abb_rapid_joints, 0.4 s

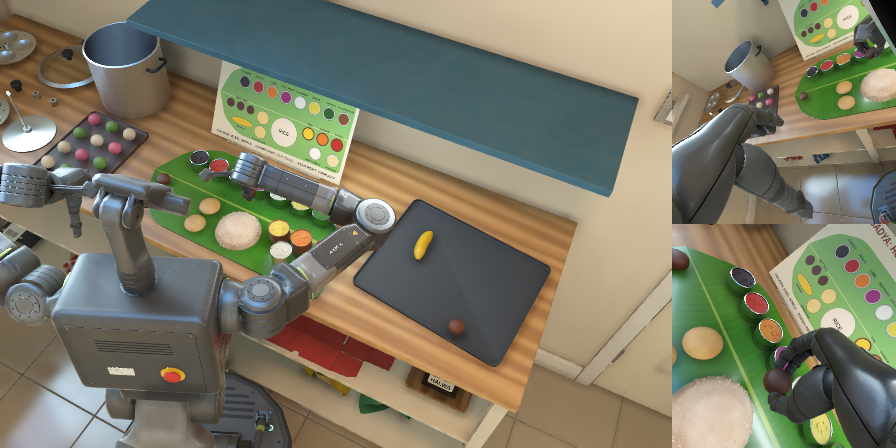R joints 90 45 -72 123 56 -88 64, 486 -125 96, 0 0 -100, 99 17 0, 28, tips 15 25 124, 24 69 125, 6 68 125, -10 41 59, -21 41 54. L joints 153 49 -65 136 126 -107 94, 225 158 324, 0 0 -100, -100 0 0, 96, tips 15 12 123, 21 -106 124, 4 -106 125, -13 -107 122, -28 -104 102. Torso joints 185. Base. Camera -517 -369 1307, 60 1 -80, 5 -100 3
T_ROB_R: MoveAbsJ [89.9,44.6,-72.2,122.9,56.5,-87.5,64.5], vmax, fine, tool0;
T_ROB_R: g_MoveTo 28.0;
T_ROB_R: Set_thumb [15.1,25.5,124.0];
T_ROB_R: Set_index [24.0,68.6,125.0];
T_ROB_R: Set_middle [5.9,68.3,124.8];
T_ROB_R: Set_ring [-9.8,41.1,59.5];
T_ROB_R: Set_little [-21.5,40.6,53.6];
T_ROB_L: MoveAbsJ [153.3,49.2,-65.2,135.7,126.2,-106.6,94.4], vmax, fine, tool0;
T_ROB_L: g_MoveTo 96.0;
T_ROB_L: Set_thumb [15.1,12.0,123.1];
T_ROB_L: Set_index [21.1,-105.7,124.2];
T_ROB_L: Set_middle [4.0,-106.2,125.3];
T_ROB_L: Set_ring [-12.5,-106.9,121.5];
T_ROB_L: Set_little [-28.1,-104.4,102.2];
Set_torso [185.3];
Set_base [0.0,0.0,0.0];

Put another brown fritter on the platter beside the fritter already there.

T_ROB_R: MoveAbsJ [92.2,24.0,-76.1,108.3,50.8,-93.0,73.1], vmax, fine, tool0;
T_ROB_R: g_MoveTo 13.1;
T_ROB_R: Set_thumb [17.1,29.5,123.0];
T_ROB_R: Set_index [23.6,66.0,124.5];
T_ROB_R: Set_middle [5.9,67.0,124.4];
T_ROB_R: Set_ring [-9.8,42.1,58.5];
T_ROB_R: Set_little [-21.2,40.6,53.5];
T_ROB_L: MoveAbsJ [153.2,49.3,-65.2,135.7,126.2,-106.6,94.4], vmax, fine, tool0;
Set_base [-0.3,-0.2,0.0];
